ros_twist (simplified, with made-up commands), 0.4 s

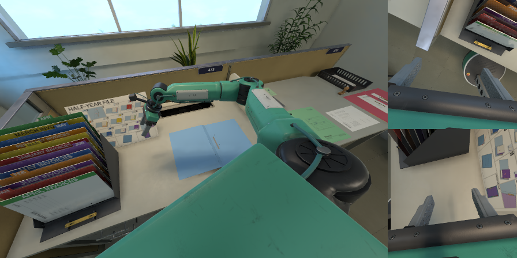R 603 -67 229, 10 56 -82, 97 -22 -4, 70. L 481 538 433, 0 0 -100, 0 -100 0, 110. Base. Head -34 50. Camera 119 -42 719, 53 -36 -77, -56 -83 0

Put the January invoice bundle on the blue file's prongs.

right_twist: {linear: {x: 0.015, y: 0.247, z: 0.130}, angular: {x: 0.65, y: 0.17, z: -0.03}}
right_gripper: {position: 0.070}
left_twist: {linear: {x: 0.000, y: 0.001, z: 0.000}, angular: {x: 0.00, y: 0.00, z: 0.00}}
left_gripper: {position: 0.110}
cmd_vel: {linear: {x: 0.000, y: 0.000}, angular: {z: 0.000}}
head: {pan: 0.00, tilt: 0.00}
